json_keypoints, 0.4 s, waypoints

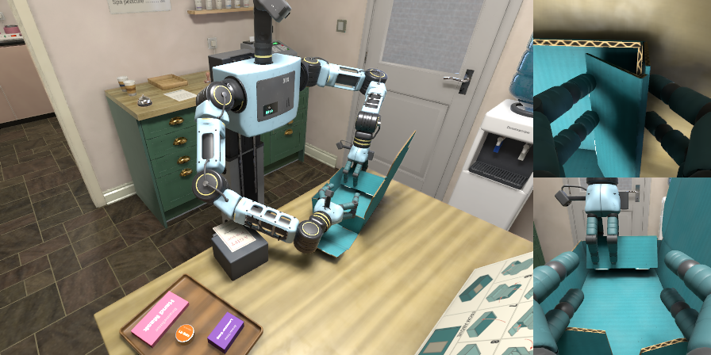R 463 -67 101, -13 99 0, 99 13 0, 68, tips 18 -42 131, 19 42 131, -19 43 131, -19 -43 131. L 401 124 46, 2 -14 -99, -13 98 -14, 38, tips 19 26 130, 19 -29 130, -19 -29 131, -19 26 130. Base. Camera 812 -763 663, -58 60 -55, 72 70 -1
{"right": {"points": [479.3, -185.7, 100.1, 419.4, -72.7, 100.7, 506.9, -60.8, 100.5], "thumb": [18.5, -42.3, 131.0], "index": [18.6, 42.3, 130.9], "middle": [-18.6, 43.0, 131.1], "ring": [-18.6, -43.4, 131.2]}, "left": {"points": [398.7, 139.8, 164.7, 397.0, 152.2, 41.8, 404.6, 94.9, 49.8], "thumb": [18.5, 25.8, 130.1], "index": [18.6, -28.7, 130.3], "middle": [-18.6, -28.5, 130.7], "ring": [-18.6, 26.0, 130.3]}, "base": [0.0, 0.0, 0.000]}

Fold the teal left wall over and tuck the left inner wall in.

{"right": {"points": [478.0, -184.2, 94.2, 429.8, -69.7, 93.6, 493.8, -60.9, 93.3], "thumb": [18.5, -30.4, 131.0], "index": [18.6, 30.3, 131.0], "middle": [-18.6, 31.9, 131.1], "ring": [-18.6, -30.9, 131.2]}, "left": {"points": [398.8, 139.9, 164.2, 397.3, 151.1, 41.6, 404.5, 96.4, 49.1], "thumb": [18.5, 25.3, 129.6], "index": [18.6, -26.7, 129.8], "middle": [-18.6, -26.0, 130.4], "ring": [-18.6, 23.6, 129.7]}, "base": [0.0, -0.1, 0.000]}
